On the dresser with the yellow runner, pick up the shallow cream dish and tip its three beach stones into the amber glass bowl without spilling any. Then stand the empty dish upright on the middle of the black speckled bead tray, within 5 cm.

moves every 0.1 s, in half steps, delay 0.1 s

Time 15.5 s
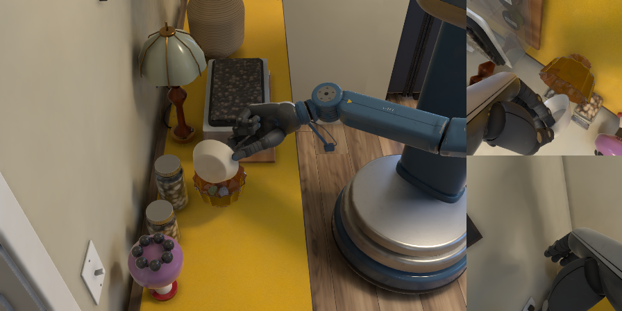C547 R488648576427566484478500598136t521485675i530648677m506649678r482650673l460647646e549540638 L492732465429501430561452437000t520443676i532426677m508424678r485439579l469441572e648698438

hold
hold
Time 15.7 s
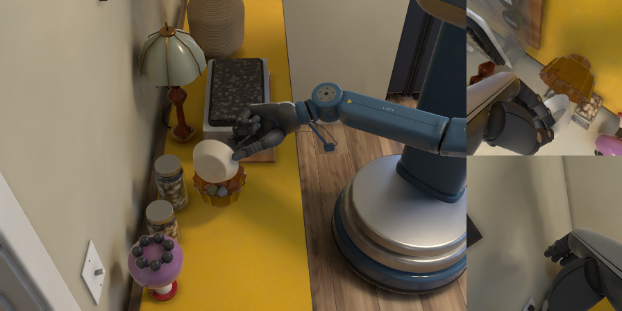C547 R488648576427566484478500598136t521485675i530648677m506649678r482650673l460647646e549540638 L492732465429501430561452437000t520443676i532426677m508424678r485439579l469441572e648698438

hold
hold
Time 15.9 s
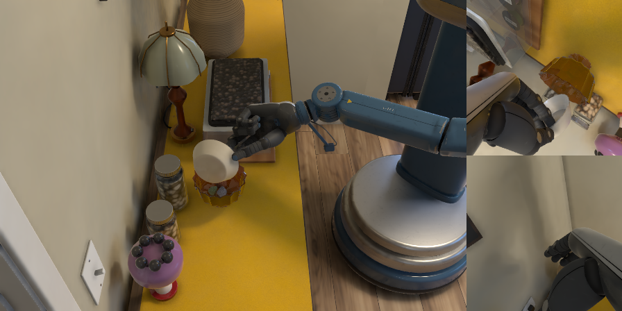C547 R488648576427566484478500598136t521485675i530648677m506649678r482650673l460647646e549540638 L492732465429501430561452437000t520443676i532426677m508424678r485439579l469441572e648698438

hold
hold
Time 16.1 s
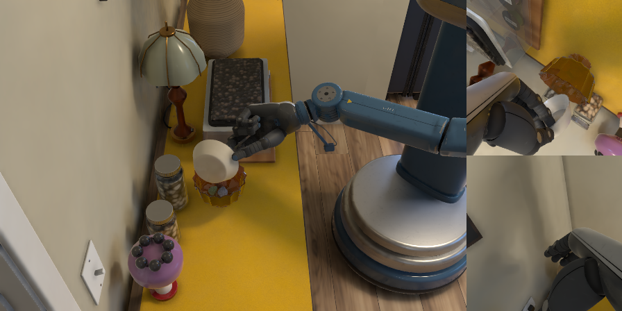C547 R488648576427566484478500598136t521485675i530648677m506649678r482650673l460647646e549540638 L492732465429501430561452437000t520443676i532426677m508424678r485439579l469441572e648698438

hold
hold
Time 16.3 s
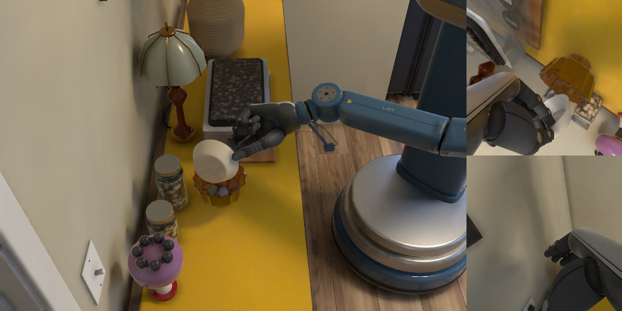C547 R488648576427566484478500598136t521485675i530648677m506649678r482650673l460647646e549540638 L492732465429501430561452437000t520443676i532426677m508424678r485439579l469441572e648698438

hold
hold
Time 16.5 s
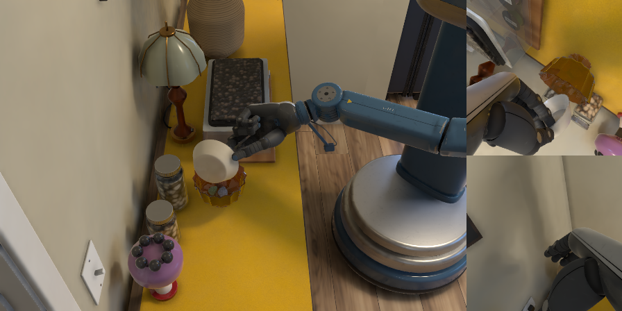C547 R488648576427566484478500598136t521485675i530648677m506649678r482650673l460647646e549540638 L492732465429501430561452437000t520443676i532426677m508424678r485439579l469441572e648698438

hold
hold
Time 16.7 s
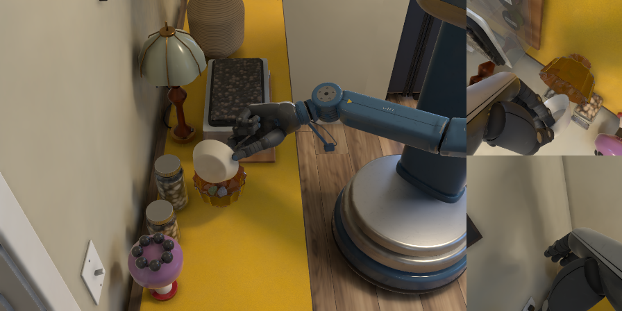C547 R488648576427566484478500598136t521485675i530648677m506649678r482650673l460647646e549540638 L492732465429501430561452437000t520443676i532426677m508424678r485439579l469441572e648698438

hold
hold
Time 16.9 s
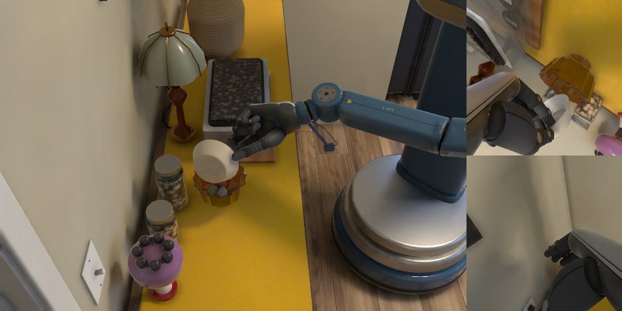C547 R488648576427566484478500598136t521485675i530648677m506649678r482650673l460647646e549540638 L492732465429501430561452437000t520443676i532426677m508424678r485439579l469441572e648698438

hold
hold
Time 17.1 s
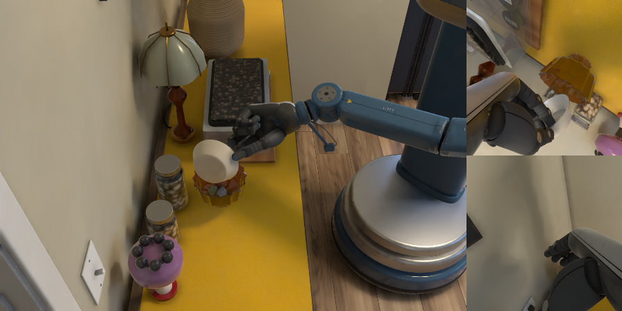C547 R488648576427566484478500598136t521485675i530648677m506649678r482650673l460647646e549540638 L492732465429501430561452437000t520443676i532426677m508424678r485439579l469441572e648698438

L507488506510498500500
L514478511520498500500
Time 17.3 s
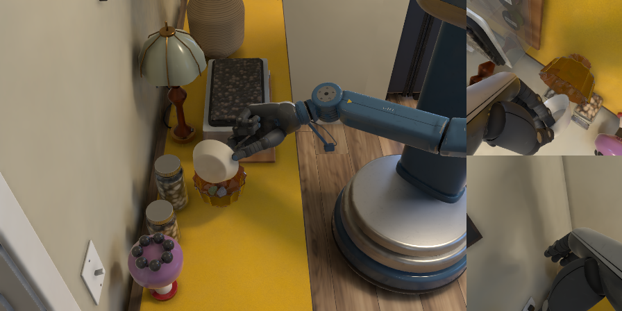C547 R488648576427566484478500598136t521485675i530648677m506649678r482650673l460647646e549540638 L492732465429501430561452437000t520443676i532426677m508424678r485439579l469441572e648698438

L520466521528496502500
L523462525535494501500
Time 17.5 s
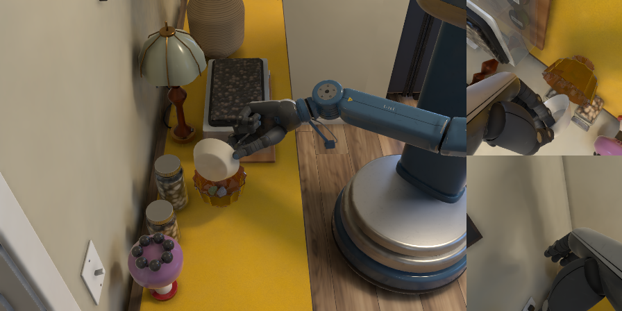C547 R488648576427566484478500598136t521485675i530648677m506649678r482650673l460647646e549540638 L492731466429506430562456435000t520443676i532426677m508424678r485439579l469441572e648698437

L523462537539494500500
L522464541541494500500
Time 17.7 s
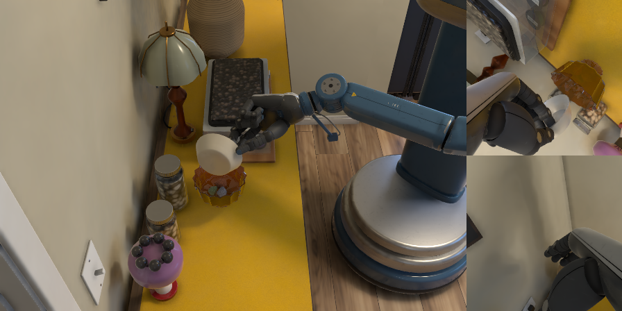C547 R488648576427566484478500598136t521485675i530648677m506649678r482650673l460647646e549540638 L495727469431516430563466430000t520443676i532426677m508424678r485439579l469441572e650698436

L523468548540494502500
L522470550542494503500
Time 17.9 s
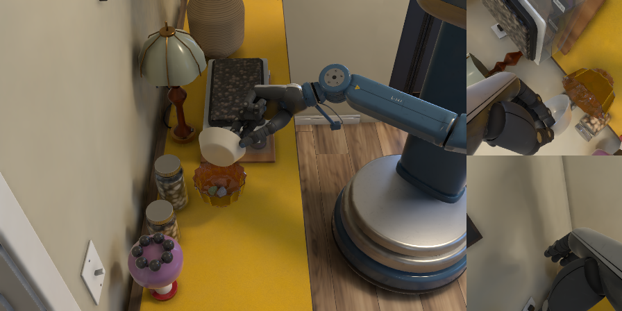C547 R488648576427566484478500598136t521485675i530648677m506649678r482650673l460647646e549540638 L497725473432524431564473428000t520443676i532426677m508424678r485439579l469441572e650699436

L521472555542496503500i498512495m499519489
L519476557540494502500e500520520
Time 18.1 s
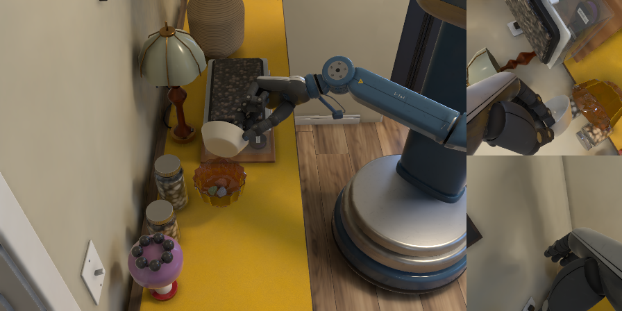C547 R488648576427566484478500598136t521485675i530648677m506649678r482650673l460647646e549540638 L499723478433534434565485426000t520443676i532426677m508424678r485439579l469441572e652701437

L518480561540494502500
L516482562540494502500
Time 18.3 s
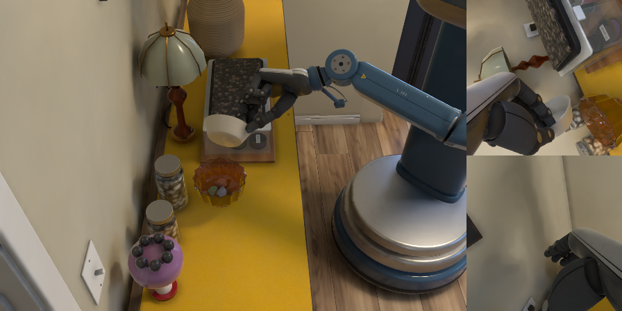C547 R488648576427566484478500598136t521485675i530648677m506649678r482650673l460647646e549539638 L501721485434545440567498426000t521443676i533426677m512424678r485439579l469441572e652704440

L517486565540494502500
L515488566540494504500
